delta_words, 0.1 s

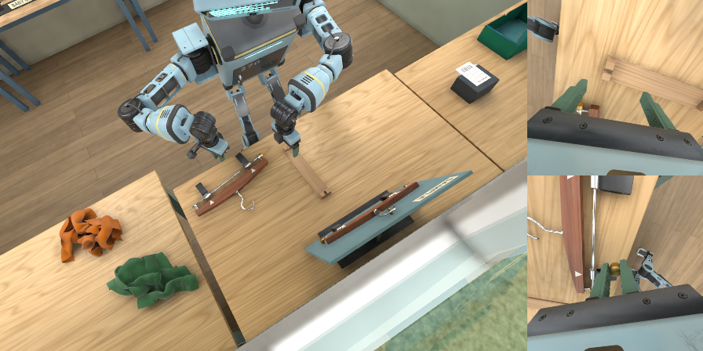R -289 969 555, 0 100 0, -86 0 51, 17. L -27 1002 606, 0 100 0, 62 0 -78, 91. Base. Camera 1074, -11 90 43, 99 12 0

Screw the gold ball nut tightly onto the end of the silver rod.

R right 0 close 17 L right 0 B503466501
